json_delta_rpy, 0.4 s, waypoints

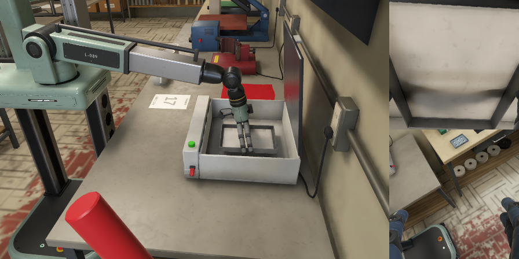R 578 -7 414, 16 61 -77, 88 -45 -17, 126, tips 0 -75 146, 12 74 147, -12 74 147. L 71 866 44, 0 26 -97, -100 0 0, 126, tips 0 87 138, 12 -88 137, -12 -87 138. Camera 1054 824 692, -84 -13 -53, -13 99 -3

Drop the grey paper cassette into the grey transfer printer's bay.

{"right": {"position": {"x": 0.0, "y": -0.4, "z": 0.0}}, "left": {"position": {"x": -0.1, "y": -0.6, "z": -22.3}, "rotation": {"roll": 0.3, "pitch": 0.1, "yaw": -0.1}, "thumb": {"thumb_x": 0.0, "thumb_y": -25.2, "thumb_z": 10.0}, "index": {"index_x": 0.0, "index_y": 22.0, "index_z": 9.8}, "middle": {"middle_x": 0.0, "middle_y": 20.9, "middle_z": 8.9}}}
